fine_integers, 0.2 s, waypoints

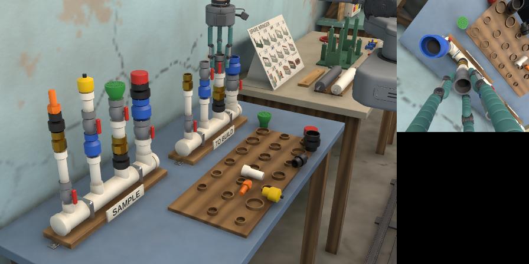R 675 -125 1037, 0 0 -100, -100 0 0, 42. Base. Camera -55 1245 1504, 46 -78 -43, -86 -51 0
67549,-12525,103687,22202,-22189,-40,4197,0,0,0

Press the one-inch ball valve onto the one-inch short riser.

67548,-12525,104987,22222,-22177,-38,3294,0,7,2
